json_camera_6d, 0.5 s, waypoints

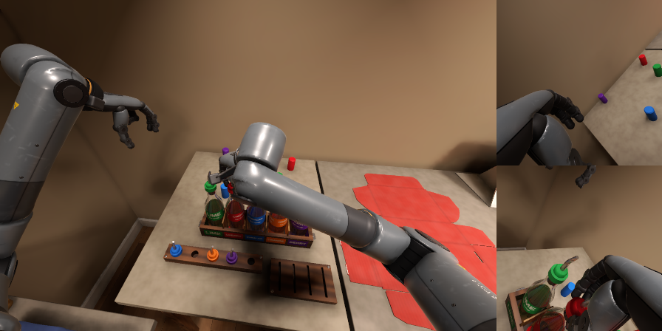R -44 55 522, -3 74 67, -45 -61 65, 24, tips 15 25 123, 25 65 125, 6 66 124, -14 43 56. L -290 -84 522, 2 71 70, -37 66 -65, 64, tips 16 -6 123, 27 -87 125, 6 -87 125, -13 -40 66. Base. Head 8 41. Camera 599, 0 -75 -66
{"right": {"position": [-0.044, 0.055, 0.522], "rotation": [-0.891, 0.283, -0.355, -0.453, -0.606, 0.654], "gripper": 0.024, "thumb": [0.015, 0.025, 0.123], "index": [0.025, 0.065, 0.125], "middle": [0.006, 0.066, 0.124], "ring": [-0.014, 0.043, 0.056]}, "left": {"position": [-0.290, -0.084, 0.522], "rotation": [0.929, 0.247, -0.276, -0.370, 0.660, -0.654], "gripper": 0.064, "thumb": [0.016, -0.006, 0.123], "index": [0.027, -0.087, 0.125], "middle": [0.006, -0.087, 0.125], "ring": [-0.013, -0.040, 0.066]}, "base": [0.000, 0.000, 0.000], "head": [0.131, 0.719]}

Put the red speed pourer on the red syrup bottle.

{"right": {"position": [-0.044, 0.046, 0.512], "rotation": [-0.890, 0.284, -0.357, -0.456, -0.595, 0.662], "gripper": 0.036, "thumb": [0.015, 0.019, 0.123], "index": [0.026, 0.074, 0.125], "middle": [0.006, 0.074, 0.124], "ring": [-0.014, 0.042, 0.058]}, "left": {"position": [-0.290, -0.084, 0.522], "rotation": [0.929, 0.247, -0.276, -0.370, 0.660, -0.654], "gripper": 0.064, "thumb": [0.016, -0.007, 0.123], "index": [0.027, -0.087, 0.125], "middle": [0.006, -0.087, 0.125], "ring": [-0.013, -0.041, 0.066]}, "base": [0.000, 0.000, 0.000], "head": [0.133, 0.720]}
